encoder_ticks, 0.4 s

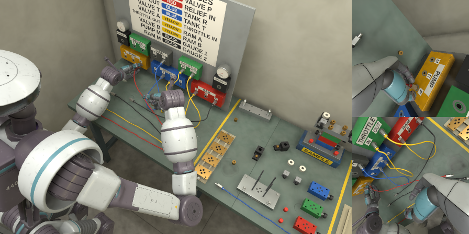R joints 46 38 -24 123 69 -88 122, 593 -68 1024, -5 93 -36, 40 -31 -86, 16, tips 22 33 153, 23 83 155, 9 54 93. L joints 34 0 -2 103 -5 -66 156, 832 214 902, 97 -22 -10, 0 -41 91, 24, tips 21 -35 153, 34 -79 155, 9 -81 154. Torso joints 500. Base. Camera -68 -651 2067, 50 32 -80, 56 -83 2
2574,2484,1778,3450,2832,1042,3436,16,22,33,153,23,83,155,9,54,93,2439,2052,2024,3219,1986,1294,3828,24,21,-35,153,34,-79,155,9,-81,154,500,0,0,2048

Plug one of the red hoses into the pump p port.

2574,2484,1778,3450,2832,1042,3436,16,22,33,153,23,83,155,9,54,93,2439,2052,2024,3219,1986,1295,3828,15,21,-40,153,34,-76,154,9,-74,154,500,0,0,2048
